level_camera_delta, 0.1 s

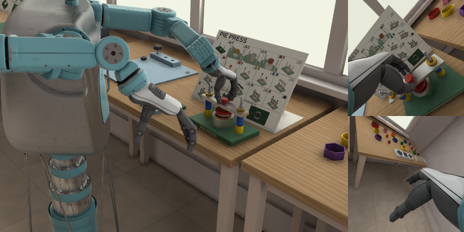R -17 452 795, 0 100 0, 99 0 -14, 96, tips 15 -12 123, 21 106 124, 4 106 125. L 185 590 1337, 2 100 3, -79 4 -61, 35, tips 15 -21 124, 24 -71 125, 6 -72 125. Base. Camera 710, 1 44 90, 100 -1 0

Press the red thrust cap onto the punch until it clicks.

R500500500 L500498500500500500501t500501501i500500500m500500500 B500500500
